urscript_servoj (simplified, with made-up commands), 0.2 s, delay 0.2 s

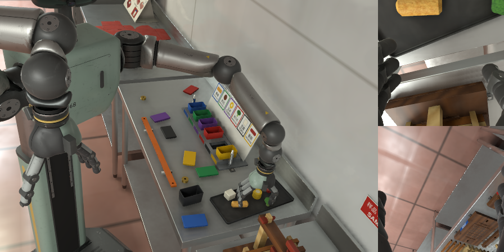R joints -14 147 35 101 -84 55 40, 456 -312 548, 0 0 -100, 0 100 0, 126, tips 0 -75 145, 23 74 147, 0 74 147, -23 74 147. L joints 88 38 -112 63 -68 9 -24, 624 362 102, 0 0 -100, 77 64 0, 97, tips 0 58 145, 23 -56 147, 0 -56 147, -23 -56 147. Torso joints 818. Base. Camera 961 -611 1101, -46 67 -58, 77 63 11
right: servoj([-0.2486, 2.5595, 0.6137, 1.7664, -1.4695, 0.9515, 0.7013])
right: rq_move(0)
right: set_thumb([0.000, -0.075, 0.145])
right: set_index([0.023, 0.074, 0.147])
right: set_middle([0.000, 0.074, 0.147])
right: set_ring([-0.023, 0.074, 0.147])
left: servoj([1.5319, 0.6673, -1.9466, 1.0973, -1.1942, 0.1504, -0.4125])
left: rq_move(59)
left: set_thumb([0.000, 0.058, 0.145])
left: set_index([0.023, -0.056, 0.147])
left: set_middle([0.000, -0.056, 0.147])
left: set_ring([-0.023, -0.056, 0.147])
set_torso([0.818])
set_base([0.000, 0.000, 0.0000])

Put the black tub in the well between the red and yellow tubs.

right: servoj([-0.2483, 2.5648, 0.6109, 1.7590, -1.4727, 0.9561, 0.6935])
left: servoj([1.5221, 0.8896, -1.8561, 1.6400, -1.2456, -0.0542, 0.0510])
left: rq_move(56)
left: set_thumb([0.000, 0.059, 0.145])
left: set_index([0.023, -0.057, 0.147])
left: set_middle([0.000, -0.057, 0.147])
left: set_ring([-0.023, -0.057, 0.147])
set_torso([0.816])
set_base([0.000, 0.000, -0.0004])
